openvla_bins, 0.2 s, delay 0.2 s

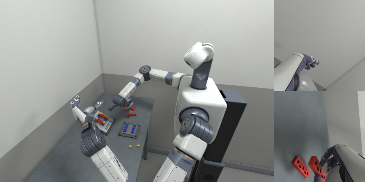R -48 160 1211, 56 67 48, -18 -47 86, 9, tips 18 30 106, 18 63 108, 7 45 63, -10 42 56, -22 42 51. L -219 41 670, 19 -58 79, 97 21 -8, 96, tips 15 12 123, 21 -106 124, 4 -106 125, -13 -107 122, -28 -104 102. Camera 784, 0 -88 -48

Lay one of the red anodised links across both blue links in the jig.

131 146 96 128 150 140 0 128 128 128 128 128 128 128 128 128 128 128 128 128 128 128 128 128 128 128 128 128 255 128 128 128 128 128 128 128 128 128 128 128 128 128 128 128
